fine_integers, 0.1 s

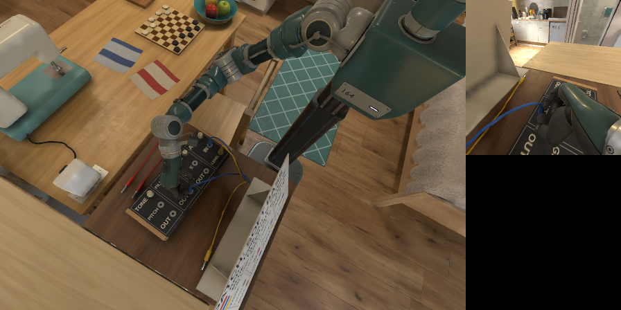R 507 -253 72, -7 58 -81, 99 14 2, 2, tips 19 34 106, 18 57 108, 7 45 63, -10 42 56, -22 42 51. Base. Camera 616 -125 796, -38 -10 -92, -55 83 13
50709,-25281,7155,-17099,-19893,-5720,218,1931,3388,10602,1840,5719,10799,667,4493,6276,-997,4181,5632,-2158,4151,5113,0,0,0

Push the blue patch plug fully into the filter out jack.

50525,-25068,6776,-17079,-19884,-5641,104,1978,3337,10604,1840,5718,10801,669,4485,6342,-999,4227,5587,-2167,4179,5186,-5,-12,-4
